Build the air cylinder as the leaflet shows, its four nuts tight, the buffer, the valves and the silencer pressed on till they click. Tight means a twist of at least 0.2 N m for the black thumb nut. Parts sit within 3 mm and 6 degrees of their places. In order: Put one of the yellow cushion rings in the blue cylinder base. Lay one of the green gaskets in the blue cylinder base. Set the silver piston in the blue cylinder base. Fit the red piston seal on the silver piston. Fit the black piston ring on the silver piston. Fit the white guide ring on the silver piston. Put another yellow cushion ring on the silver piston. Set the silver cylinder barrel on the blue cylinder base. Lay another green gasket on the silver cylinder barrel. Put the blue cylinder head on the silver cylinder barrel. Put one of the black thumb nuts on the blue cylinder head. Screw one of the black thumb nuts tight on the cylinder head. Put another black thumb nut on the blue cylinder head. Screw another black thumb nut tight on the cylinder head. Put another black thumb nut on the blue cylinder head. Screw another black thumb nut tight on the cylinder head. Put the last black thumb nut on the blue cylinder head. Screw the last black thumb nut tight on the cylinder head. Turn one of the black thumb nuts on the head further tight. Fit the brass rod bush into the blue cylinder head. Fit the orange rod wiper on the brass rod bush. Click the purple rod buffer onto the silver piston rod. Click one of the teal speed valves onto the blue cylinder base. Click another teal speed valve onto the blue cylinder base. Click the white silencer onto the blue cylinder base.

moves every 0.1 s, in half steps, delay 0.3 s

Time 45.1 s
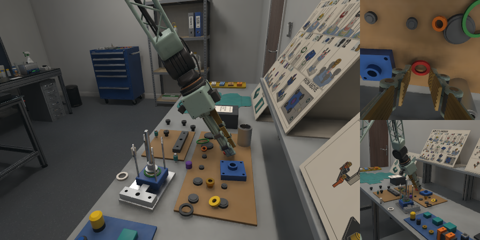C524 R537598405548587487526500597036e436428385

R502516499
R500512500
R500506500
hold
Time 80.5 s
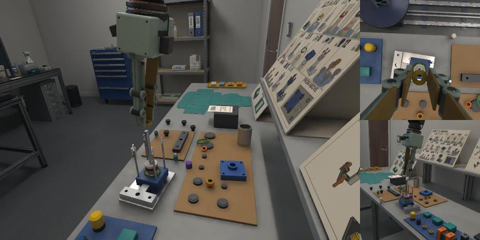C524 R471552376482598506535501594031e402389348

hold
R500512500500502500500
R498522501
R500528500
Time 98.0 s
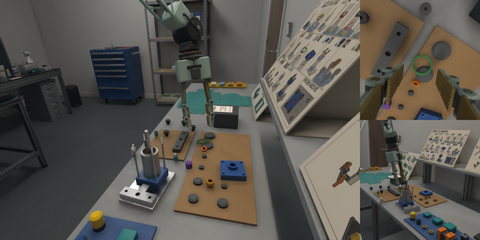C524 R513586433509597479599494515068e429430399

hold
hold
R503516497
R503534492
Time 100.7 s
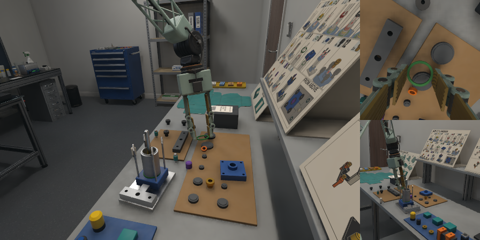C524 R515597431511597480598492515052e432435399

hold
hold
hold
R499484498500504500500
R494464492503506501500
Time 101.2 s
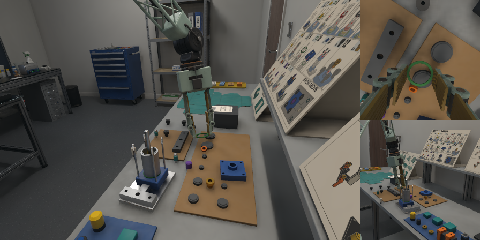C524 R515594431511597480599492515052e432434399

R478446475505510502500
R462442454508514503500
R450440437508516503500
R446440428509518505500
R442444425507518506500
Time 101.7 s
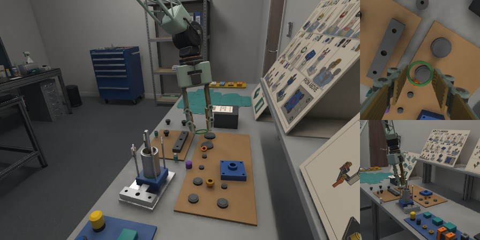C524 R513588429510598481599492511052e429429396

R442444425507518506500
R440446426507518506500
R440444424505518506500
R442444425505518506500
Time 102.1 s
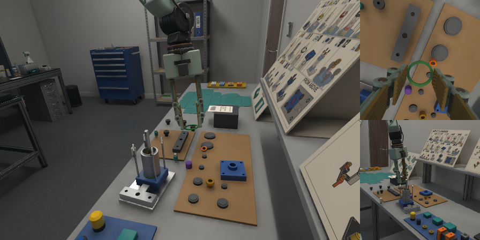C524 R502576415509599487600491499052e420412383

R442444425506518508500
R440446424506518508500
R440446424505516506500
R444448429504516505500
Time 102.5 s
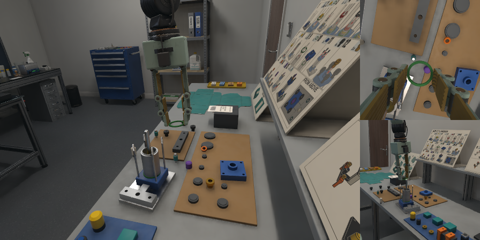C524 R490564400507599492599492486052e409398369

R449456435505516506500
R459480448505516506500
R470504463505514506500
R486520480502510504500
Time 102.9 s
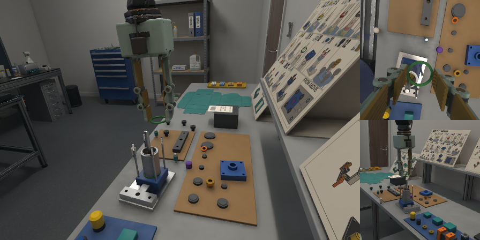C524 R478553384504600497596495474052e396387355

R494526492502506504500
R499518498
hold
hold
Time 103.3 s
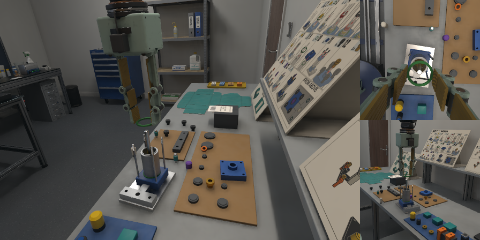C524 R472551376502600501594499465052e391383349

hold
R500510500496500500500
R500522500492500501500
R502546499
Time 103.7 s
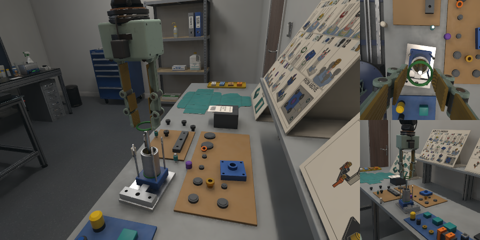C524 R471554376501600501593500463052e393384349

R500566500
R500576500499500498500
R500568500
R500550500
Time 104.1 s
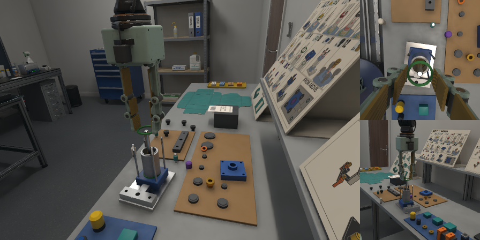C524 R471559376500600498593499463052e397387352

R500532500
R498512501
hold
hold
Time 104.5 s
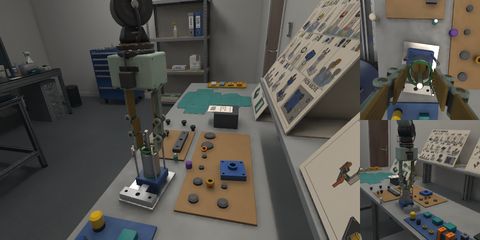C524 R472573376500600497593499463052e406393355

R500502500500500500514
R500502500500500500509
hold
hold
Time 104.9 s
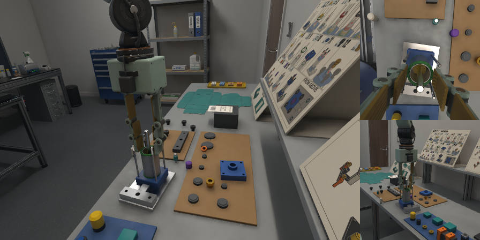C524 R471574376501600497593498463052e407393355

hold
hold
hold
hold
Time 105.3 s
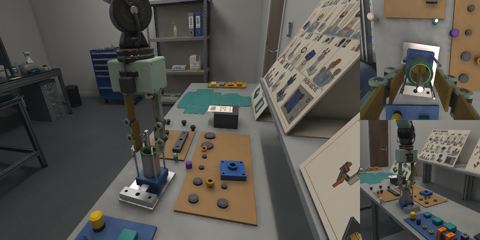C524 R471575376501600497593498463061e407393356

R500482500
R500458500
R500426500
R502406499
R503398501501498502500
R509406500501496502500
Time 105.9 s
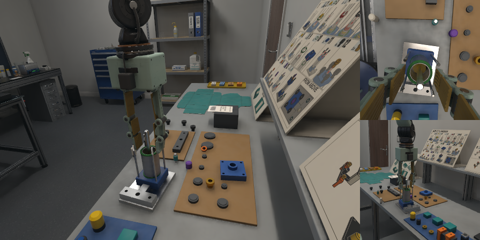C524 R472573376501600497593498463061e404391355

R525438502499494503500
R543472503499492503530
R569514506501492502500
R584544506501492502500
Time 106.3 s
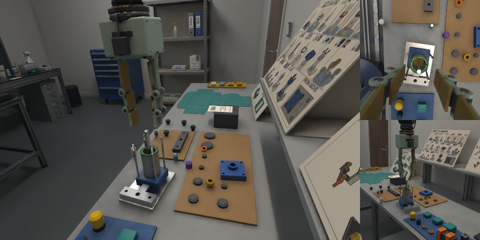C524 R472551376502600498594498465061e392384350

R593562506500492500500
R593566506502492499500
R591564507501492497500
R593566506500492496500
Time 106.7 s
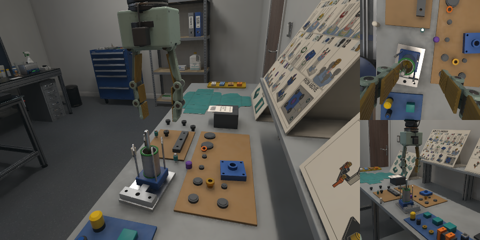C524 R484551377500600498595500470089e400388351

R593566506502492495500
R595566506502492495500
R595566506502492495500
R591566507502492495500
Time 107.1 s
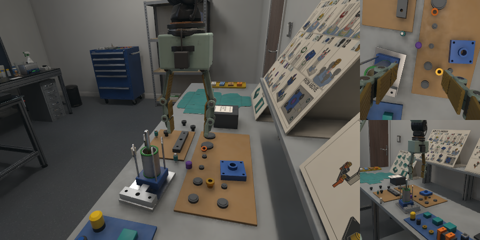C524 R503564379498600498597502476091e420402355

R584560506502492495500
R577556505501494493500
R557540505501496493500
R536524501501496493500
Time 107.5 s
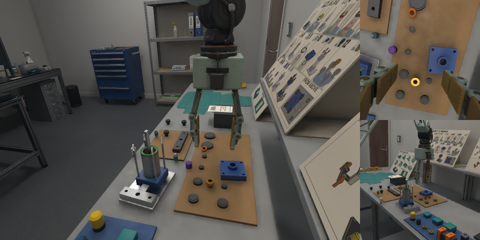C524 R520576380497600499598502481091e437418357

R516510502502498495500
hold
hold
hold
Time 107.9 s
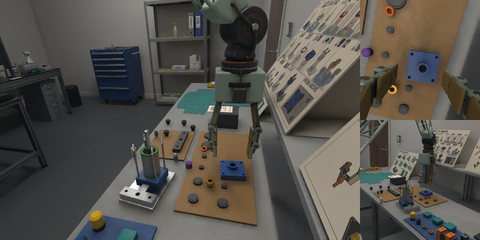C524 R534586381498600499599502486091e446428358

R500518500
R500538500
R502560499
R500566500
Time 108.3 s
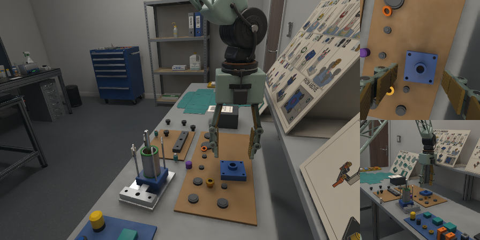C524 R535586381500600500599500486091e446428358

R500556500
R500536500
R500512500
hold
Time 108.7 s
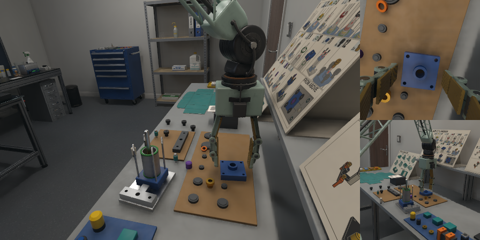C524 R535597381500600500599500486091e450434359

R500502500
R500500500500500500475
hold
hold
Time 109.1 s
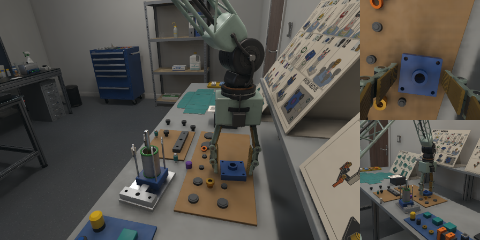C524 R535602381500600500599500486091e452436359

hold
R500498500
R500486500
R500472500
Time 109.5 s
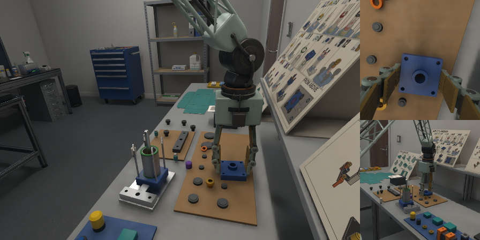C524 R535602381500600500599500486075e452437359

R500464500
R500468500
R500480500
hold
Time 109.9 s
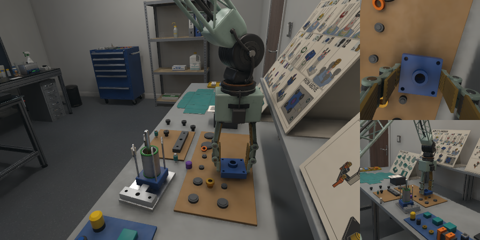C524 R535599381500600500599500486076e451435359

hold
hold
R498478501499502498500
R493456499
